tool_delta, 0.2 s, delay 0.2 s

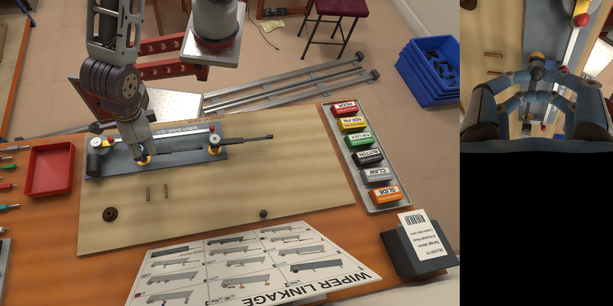R -196 617 329, 0 100 0, -35 0 94, 14, tips 19 -14 130, 18 16 130, -18 5 130, -18 -5 130. Base. Camera 1508, 5 89 45, 100 -5 0

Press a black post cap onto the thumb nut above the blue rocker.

R500500507500500500486t500513493i500479487m500480487r500520486 B500500500
